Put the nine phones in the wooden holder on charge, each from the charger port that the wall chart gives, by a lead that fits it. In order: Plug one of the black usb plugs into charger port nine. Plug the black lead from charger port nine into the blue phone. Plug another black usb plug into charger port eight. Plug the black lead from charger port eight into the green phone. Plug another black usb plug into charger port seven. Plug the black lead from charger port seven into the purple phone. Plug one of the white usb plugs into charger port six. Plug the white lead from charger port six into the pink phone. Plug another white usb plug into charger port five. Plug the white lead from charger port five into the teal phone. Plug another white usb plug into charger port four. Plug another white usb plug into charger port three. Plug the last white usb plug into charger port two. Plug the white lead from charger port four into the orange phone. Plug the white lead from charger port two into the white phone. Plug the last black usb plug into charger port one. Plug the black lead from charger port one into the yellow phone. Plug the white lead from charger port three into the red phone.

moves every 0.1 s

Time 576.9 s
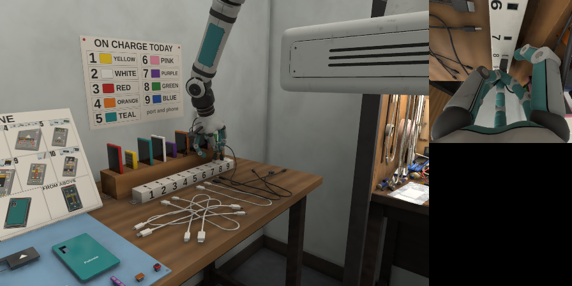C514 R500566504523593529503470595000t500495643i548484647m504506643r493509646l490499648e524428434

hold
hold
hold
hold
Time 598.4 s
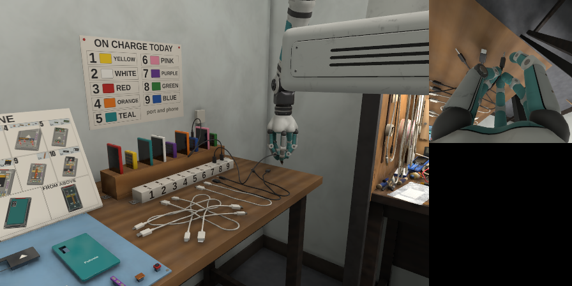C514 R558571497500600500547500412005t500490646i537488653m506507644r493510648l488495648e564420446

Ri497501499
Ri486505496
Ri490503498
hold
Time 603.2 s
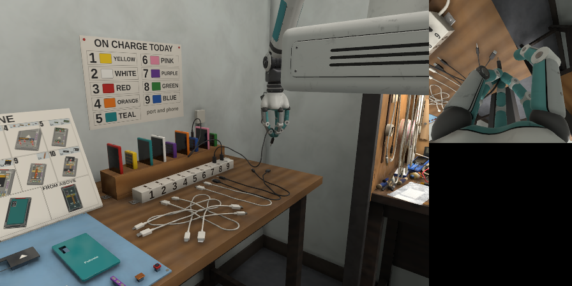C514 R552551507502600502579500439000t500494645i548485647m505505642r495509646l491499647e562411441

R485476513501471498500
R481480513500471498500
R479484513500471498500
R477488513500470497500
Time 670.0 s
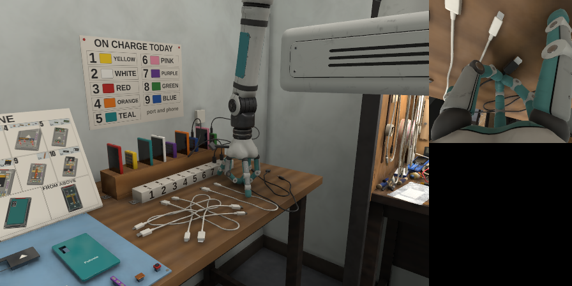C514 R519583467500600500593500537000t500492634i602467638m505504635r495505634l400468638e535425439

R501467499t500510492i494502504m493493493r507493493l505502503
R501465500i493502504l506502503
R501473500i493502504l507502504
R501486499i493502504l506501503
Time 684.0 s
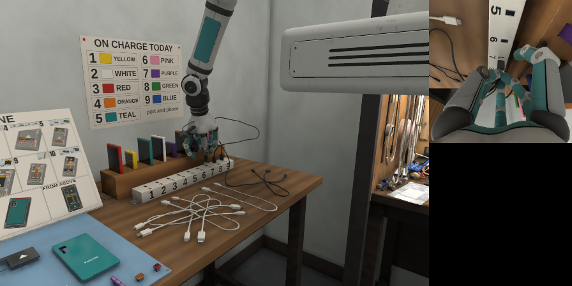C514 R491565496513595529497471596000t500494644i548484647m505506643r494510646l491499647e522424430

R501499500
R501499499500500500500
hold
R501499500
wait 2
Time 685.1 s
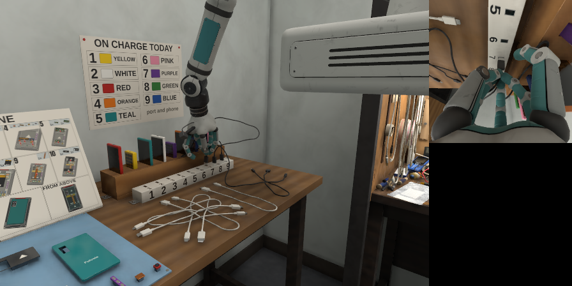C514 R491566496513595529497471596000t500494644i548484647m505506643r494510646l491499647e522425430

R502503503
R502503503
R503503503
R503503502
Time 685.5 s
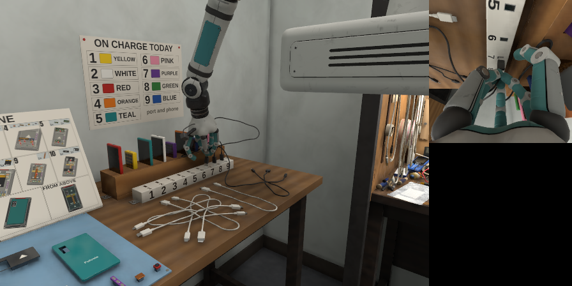C514 R491567498513595529497471596000t500494644i548484647m505506643r494510646l491499647e522426431

R501504500
R498505498
R497506497r507488492
R497507497
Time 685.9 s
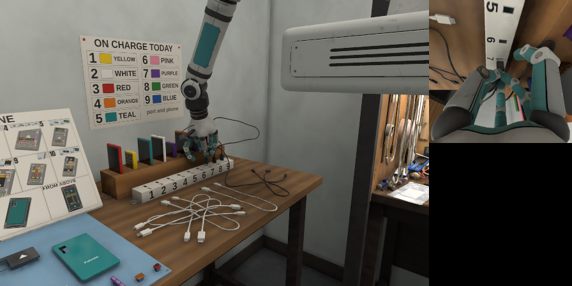C514 R490568498513595529497471596000t500495644i548484647m505506643r494510645l491499647e521427431

R499508498
R501509498
R503510498r507488492
R503511498
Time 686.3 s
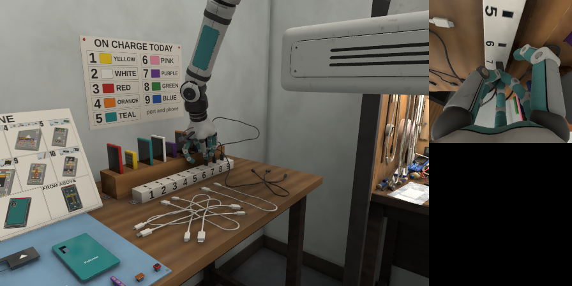C514 R490570498513595529497471596000t500495644i548484647m505506643r494510645l491499647e521429432

R502508499
Rt500520486m492490491r507488492l514501491
R502504499
R502500499
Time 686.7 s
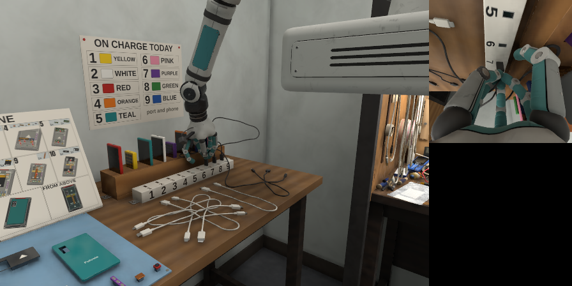C514 R490570497513595529496471596001t500496644i548484647m505507643r494511645l491500647e520429432

R502497500r507488492
R502497499
R502497499
R501498500
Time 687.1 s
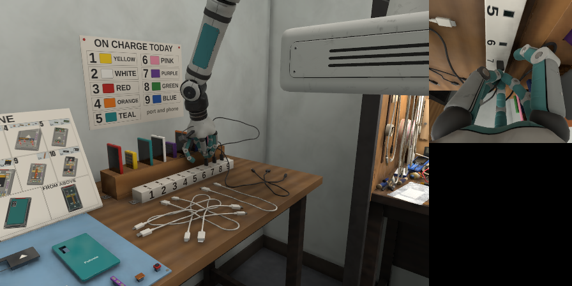C514 R490569497513595529497471596001t500496644i548484647m505507643r494511645l491500647e521428431

hold
hold
Rt500506493m504505503r495504500l497495500
Rt500492499m504505500r494505501l495495501
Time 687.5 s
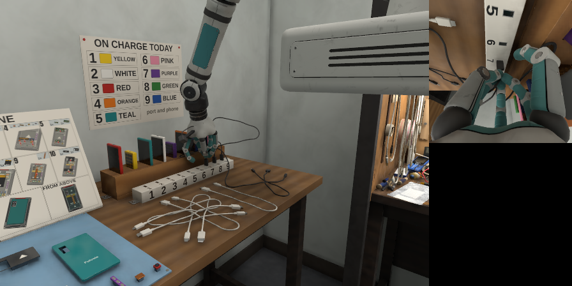C514 R490569497513595529497471596003t500496643i548484647m505508643r493512645l489499647e521428431

Rr494505501l495495501
Rt500491500m504505500r495505502l494496500
Rt500487502m505506501l494497500
Rt500486503m505507502l494498500
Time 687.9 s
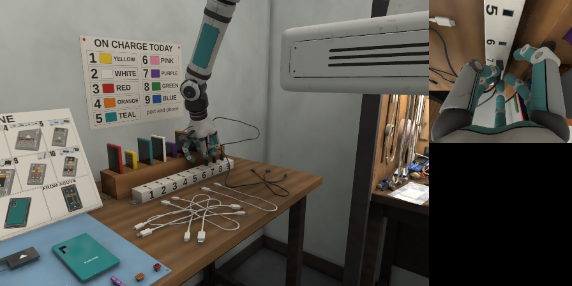C514 R490569497513595529497471596021t500483643i548484647m510514643r487517647l483494647e521428431

Rt500484503m505508502l495498500
Rt500483503m506508502
Rm506508502
Rm506508502l499500500
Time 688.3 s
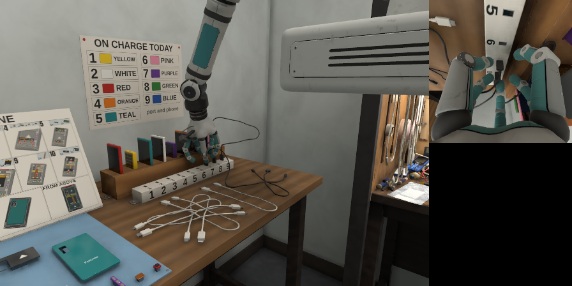C514 R490569497513595529497471596041t500465647i548484647m516522646r487518647l479493647e521428431

Rm505507501
hold
hold
hold
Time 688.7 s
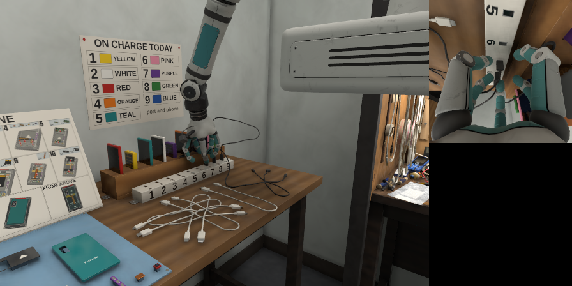C514 R490569497513595529497471596046t500463647i548485647m520527646r487518647l479493647e521428431

R495493496
R490485492
R489475487
R492470484498500500500
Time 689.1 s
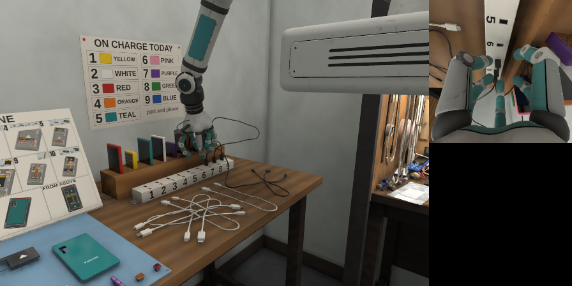C514 R486562494513595529497472596046t500463647i548484647m518529646r487518647l479493647e520423428

R501469483493500503500m502500501
R511473482489499504500m505498501
R515479485488499505500
R514486488490500505500m500499500
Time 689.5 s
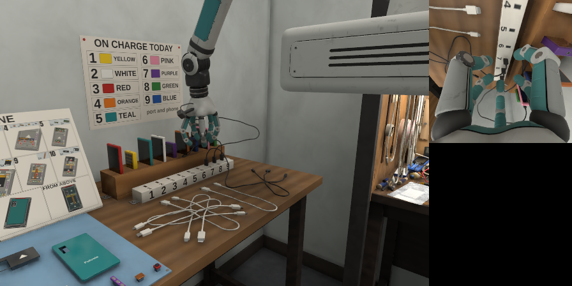C514 R490552486507599515498485599047t500463647i548485647m523528647r487518647l479493647e526412426

R509492494
R504497498498500501500
Rm499500500
hold
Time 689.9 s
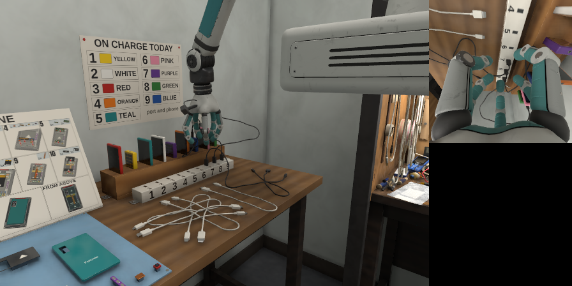C514 R491551485505599512498488599047t500463647i548485647m521528647r487518647l479493647e528410426

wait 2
R502499499
hold
R502499500
hold
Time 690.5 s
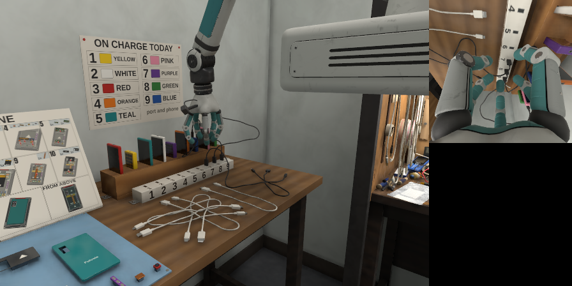C514 R491550485505599512498488599047t500463647i548485647m521528647r487518647l479493647e528410426

hold
hold
R514498489499504500500t500496496i553483491m503505496r503497486l439480501
R527496479498509500500t500500492i565479482m501502492l408470482
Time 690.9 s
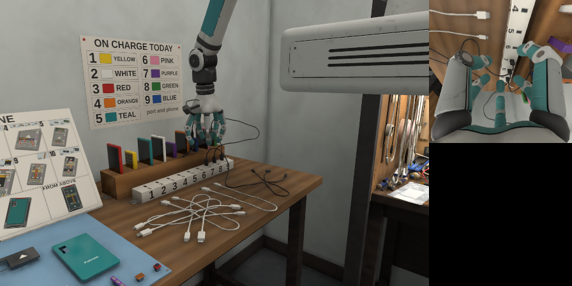C514 R495550482506599511502489599046t500462645i571477649m522529645r489515641l455485653e529409425

R532495476498518501500t500504488m499499488
R531496478498527502500t500508489m496495489
R530498480498531502500t500510493m494493493
R530499482498531502500m494492497
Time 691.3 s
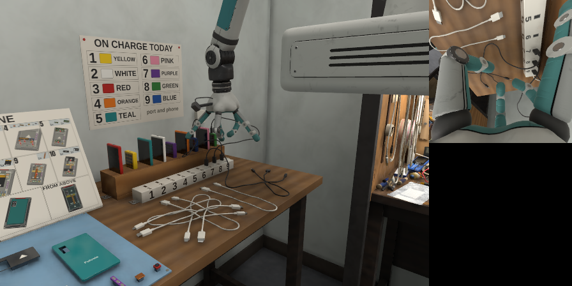C514 R508549473506600506540492591035t500471633i612464629m517524633r490515633l388464630e535402423

R530500486498530502500t500505499m494492499
R531501489499530501500t500505500m497495500
R531502490499531501500t500506500m497495500
R530502492499531501500t500505500m497496500
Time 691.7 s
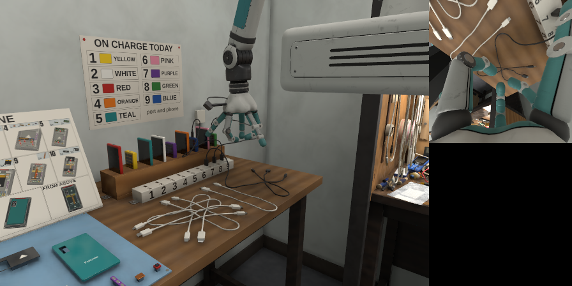C514 R520550468505600502577495564025t500478633i613464629m513517633r490515633l387463629e541399423

R530502493499531501500t500505500
R530502494499531500500t500501499i499500501m498498499r501498499l501500501
R530503495499530500500t500504497i496501504m497496497r502496497l504501504
R530503496499530500500t500500499i500499500m500499500r500500499l500501500
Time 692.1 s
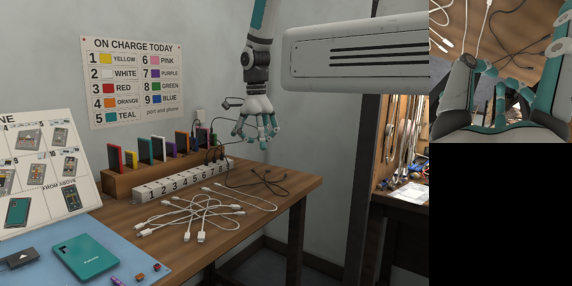C514 R533551466504600498597496523018t500482631i611464631m510514632r491513632l389464631e547397425

R530504498499531500500t500501501i501500499r499501500l499500499
R529504501500531500500m501501501
R527505505501531500500i501500499r499501501l497498496
R525506510502530501500i502499498m500501500l497499497
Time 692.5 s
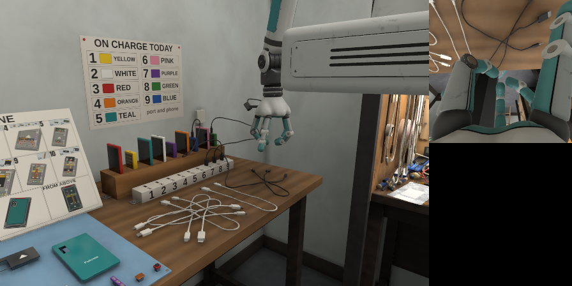C514 R544553467502600496597497477020t500482633i611464631m511514633r490514632l390464631e554398428

R523508514502530501500
R522509519502529501500i502499498l496499496
R524513528503522501500l497499497
R526518532503513500500l497499497
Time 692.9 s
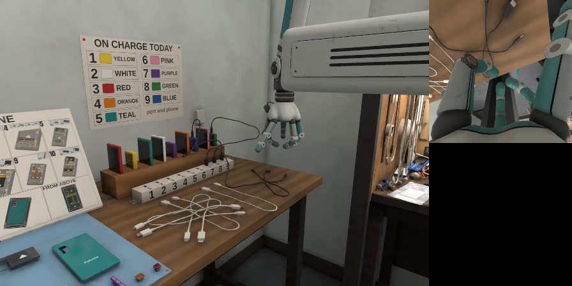C514 R554559477500600499582500443020t500482633i613463629m510514633r490514632l389464631e561402434

R520523528
R510525519
R503516508500499500500
R501505501
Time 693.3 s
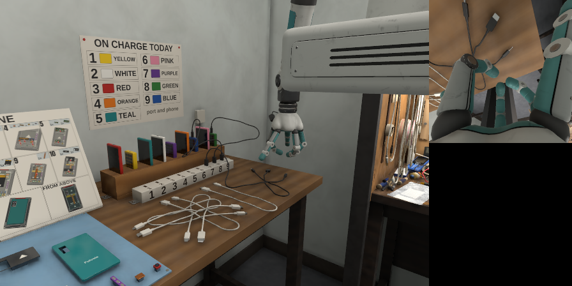C514 R559567484500600499581500441020t500482633i613463629m510514633r490514632l388464630e564412442

hold
hold
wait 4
R500499499
R499499499
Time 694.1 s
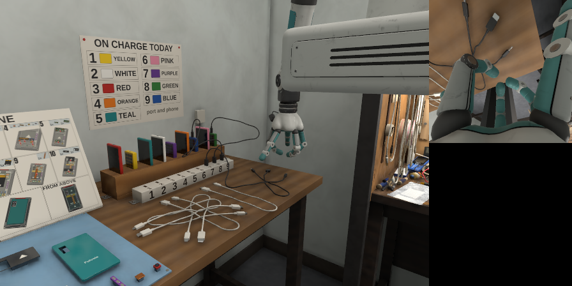C514 R559567484500600500581500442020t500482633i613463629m510514633r490514632l388464630e564412442

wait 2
R500499499
hold
R500501499
R500510498500503500500
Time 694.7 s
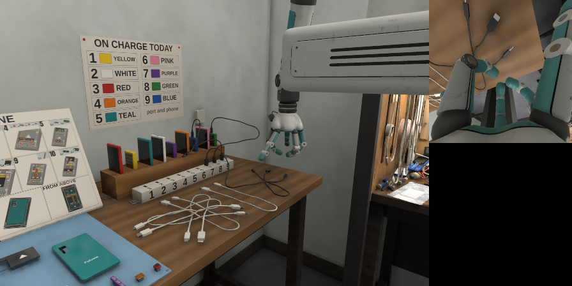C514 R558567484500600500581500442020t500482633i613463629m510514633r490514632l388464630e564412442

R500520497500507500500
R500525496500509500500
R500525497501509500500
R500524498
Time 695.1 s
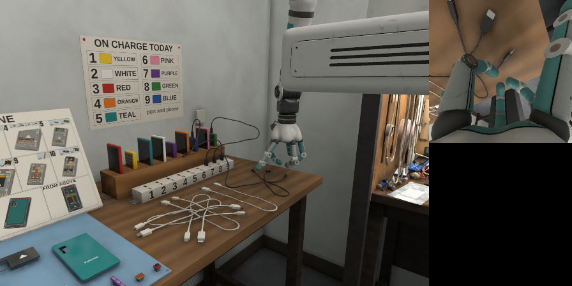C514 R558577483500600500574500432020t500482633i613463629m510514633r490514632l388464630e563420446

R500524498500502500500
R500521499
R500517499
R500511499
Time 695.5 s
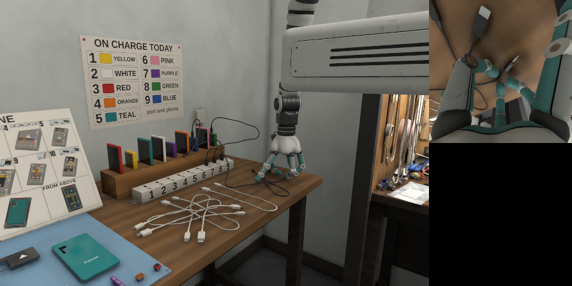C514 R558586483500600499572500431020t500482633i613463629m510514633r490514632l388464630e562428449

R500507498
hold
hold
hold
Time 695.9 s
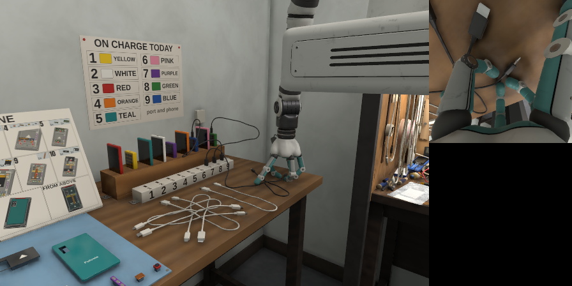C514 R558588483500600500573500431020t500482632i613463629m510514632r490514632l388464630e562429450

R501500499t500501500m499499500r501499500
Rt500505500m497496500r503496500l499500499
hold
Rt500504500r503496500
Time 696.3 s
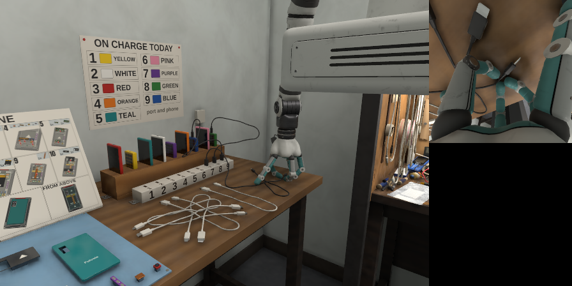C514 R558588483500600500572500431013t500486632i613463629m508512632r491512632l388464630e563429450

Rt500504500m497496500r503496500
Rt500504500r503496500
Rt500504500m497496500
Rt500505500m497496500r503496500
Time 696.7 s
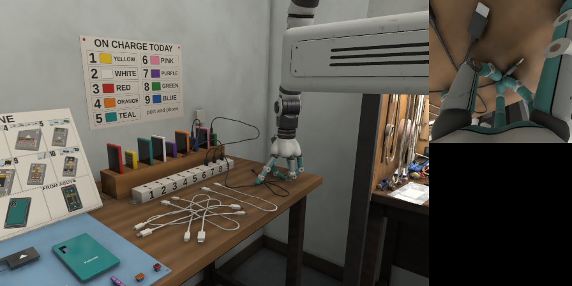C514 R558588483500600499572500431005t500490632i613463629m507508633r493508633l388464630e563429450

Rt500505500r504496500
Rt500505500m496495501r505496501
Rt500502499m495495501r505495501
Rt500500499m495494501r502500499
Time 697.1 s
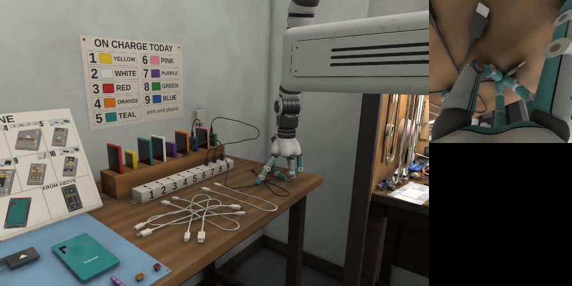C514 R558588483500600500573500431001t500492635i613463629m505506635r494506635l389464631e563429450

Rt500506496i499500501m496496496r505496496
Rt500513489i497501503m493492490r508492490l501500501
Rt500519484i494502505m490489485r512487485l504501503
Rt500519483i493503507m489487484r512486484l507502506
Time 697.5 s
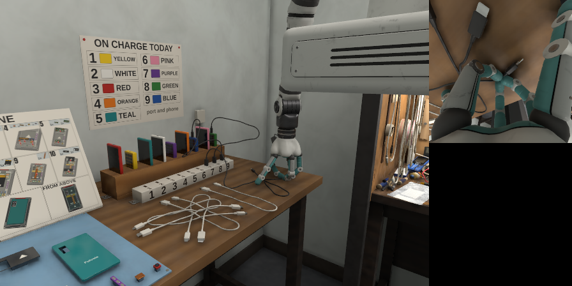C514 R558588483500600500573500431000t500493633i611464631m505505634r494506634l390465632e562429450

Ri494502505l507502506
Ri494502505l506502505
Ri494502505l506502505
Rl506502505
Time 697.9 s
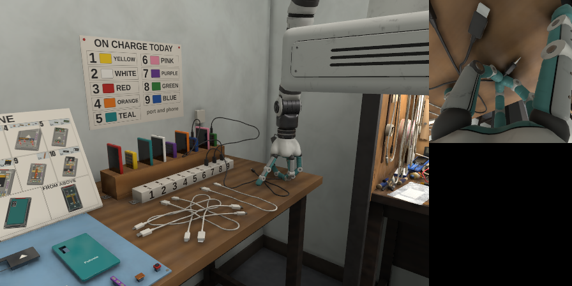C514 R558588483500600500573500431000t500493633i607466635m505505633r494506634l394466635e562429450

Ri493502505
R500501499
R501495499500500500500l506501504
R501488499
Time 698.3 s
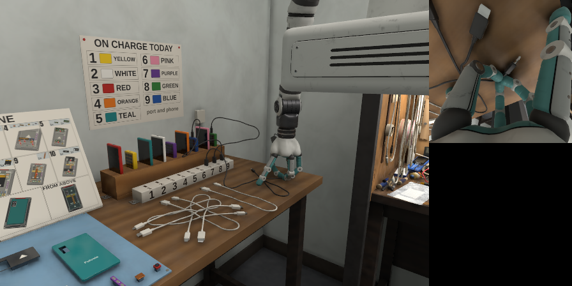C514 R558587483499600500573501431000t500493633i604467637m505505633r494506634l397467638e563428450

R501478499i494502504
R500469499t500514488i494502504m491490489r510489489
R500465499t500510492i493502504m494492492r508492492l498500499
R500467499t500509493m494494493r507493493l497499498
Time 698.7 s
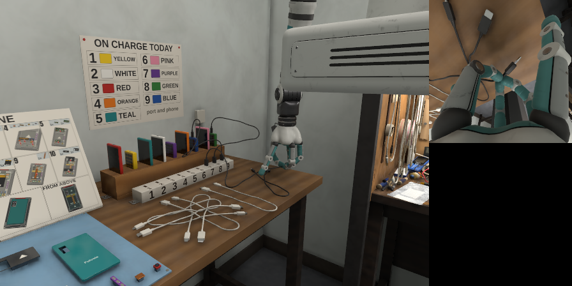C514 R558576483500600500573500431000t500493633i596469642m505505634r494506634l404469643e563419445

R501479499
R501492499i497501501m494493493
hold
Ri498501501l497499498
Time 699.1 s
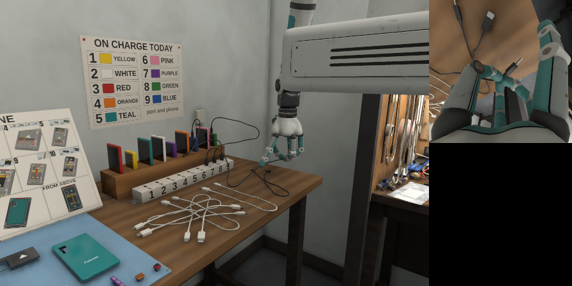C514 R558571483500600500573500431000t500493634i592470644m505506634r494506634l403469642e563414443

R500499499i497501501
Ri494502502r505495500l495498496
Ri497501501r494511507l496499497
Ri497501501r494511508l510503506
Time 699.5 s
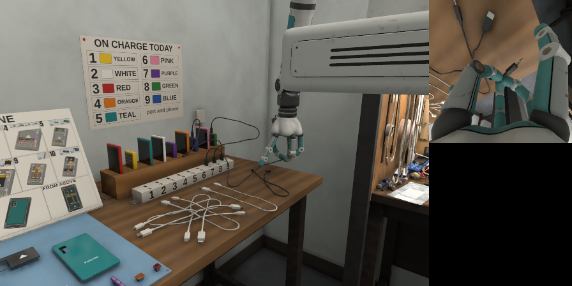C514 R558571483500600500573500431000t500493634i587472646m505506634r494506636l402468641e563414443

Ri497501500r493511507l514505508
Rr495507505l514505508
Ri497501500r496505504l515505507
Ri496501501r497504504l515505506
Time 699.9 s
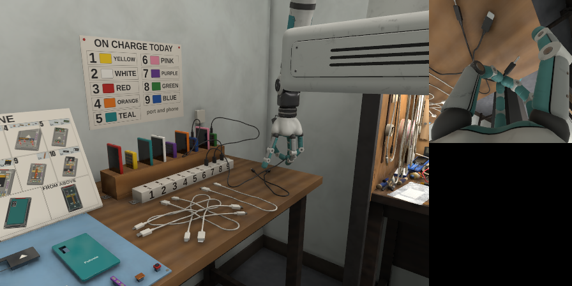C514 R558571483500600500573500431008t500494633i584473646m505507634r486518644l417473649e563414443

Rr498503503l515505505
Rl516505504
Rl516505504
Rl516505503
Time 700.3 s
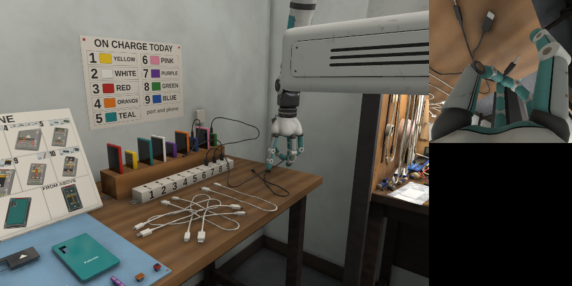C514 R558571483500600500573500431011t500494633i581474647m505507634r484521647l435479655e563414443

Rl516505502
Rl516505501
Rl516505500
Rl516505499
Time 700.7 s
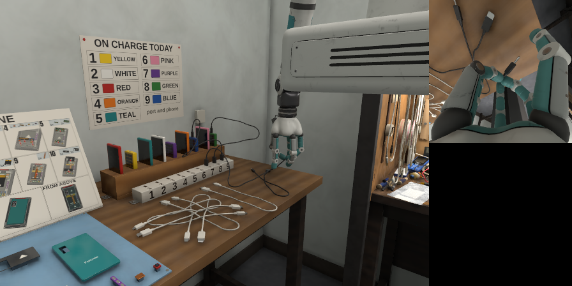C514 R558571483500600500573500431011t500495633i581474647m505507634r484521647l458486658e563414443

Rl512504499
Rr504495500
hold
Rr504495500
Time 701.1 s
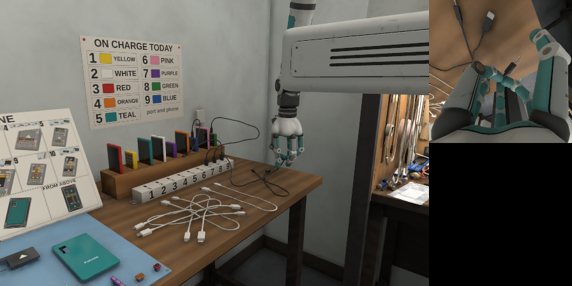C514 R558571483500600500573500431009t500494633i581474647m505507634r486518647l471491657e563414443

Rr504495500
Rr504495500
Rr504495500
Rr504495500
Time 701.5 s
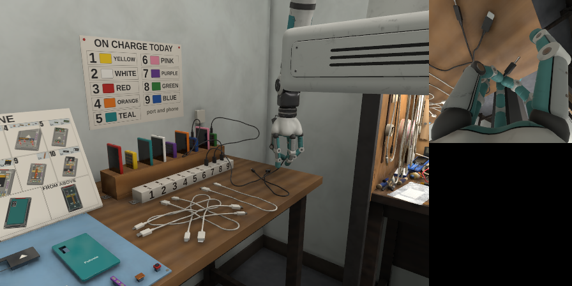C514 R558571483500600500573500431004t500495633i581474647m505507634r490513647l471491657e563414443

Rr504495499
hold
hold
Rt500510501i495502500m497494500
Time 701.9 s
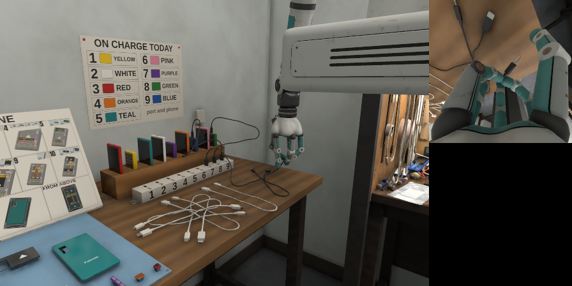C514 R558571483500600500573500431000t500495633i581474647m505507634r494509647l471491657e563414443

Rt500507504i485505504
Rt500497509i485505503m497494500
Rt500493508i489503503m497494500
Rt500492506i489503502m497494500
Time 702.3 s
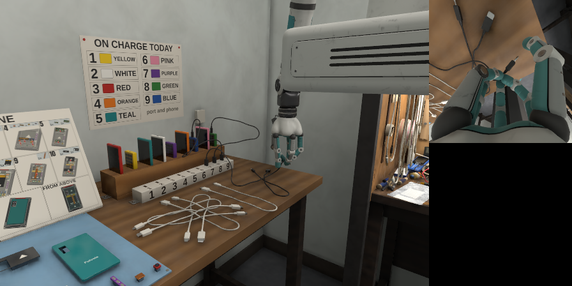C514 R558571483500600500573500431001t500494642i567478650m505506638r493510648l471491657e563414443

Ri491503502m498498501
Rt500499501i491503502m499500502
Ri491503502m500502503
Rt500498501i490503501m501502503
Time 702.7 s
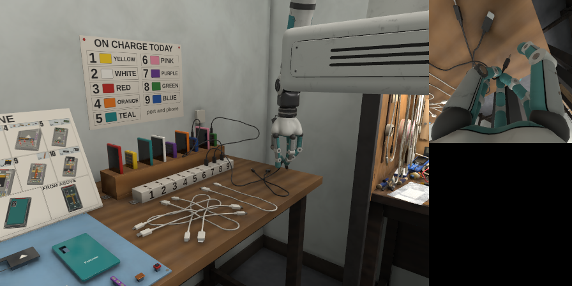C514 R558571483500600500573500431003t500490646i557481652m504504641r493510647l471491657e563414443

Ri490504501m501503503
Ri489504501m501504503
Ri490504500m501504503l499499500
Ri489503500m501504503
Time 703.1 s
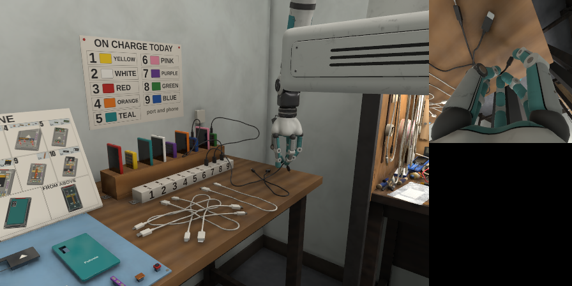C514 R558571483500600500573500431006t500488646i545485653m507507644r493509647l472491657e563414443

Ri489504499
Ri489503499
Ri493502499
Ri485505496
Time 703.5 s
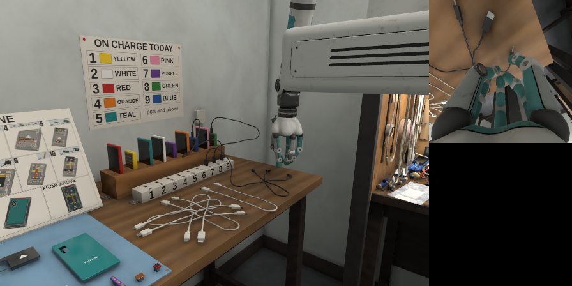C514 R558571483500600500573500431008t500488646i533489652m508509646r493509647l475492656e563414443

Ri490503499
Ri491503499
Ri492503499
Ri490503497
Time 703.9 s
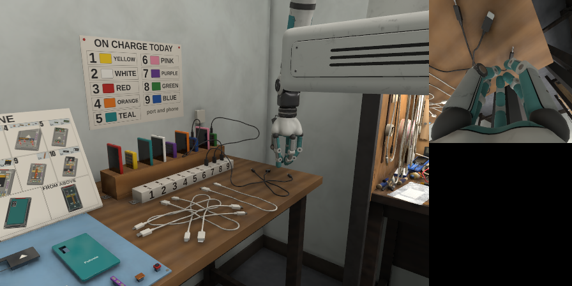C514 R558571483500600500573500431008t500488646i522493651m508509646r493509647l475492656e563414443

Ri489504497
Ri490503497
hold
hold
